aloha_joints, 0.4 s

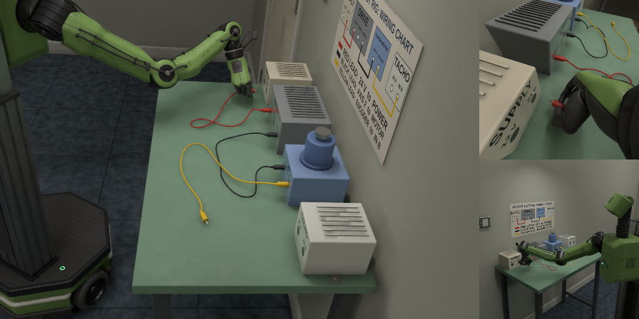R joints 40 40 67 -110 131, 524 -578 33, 42 -19 -89, -81 -52 -27, 3, tips 19 33 107, 18 57 108, 7 45 62, -10 43 56. Torso joints 607. Base. Camera -831 -1209 857, 72 34 -60, 49 -87 9
[0.704, 0.690, 1.167, -1.919, 2.281, 0.03, 0.019, 0.033, 0.107, 0.018, 0.057, 0.108, 0.007, 0.045, 0.062, -0.010, 0.043, 0.056, 0.607, 0.000, 0.000, 0.000]

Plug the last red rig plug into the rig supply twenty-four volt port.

[0.728, 0.695, 1.123, -1.869, 2.223, 0.00, 0.020, 0.039, 0.104, 0.020, 0.048, 0.103, 0.007, 0.045, 0.062, -0.010, 0.044, 0.055, 0.607, 0.000, 0.000, 0.001]
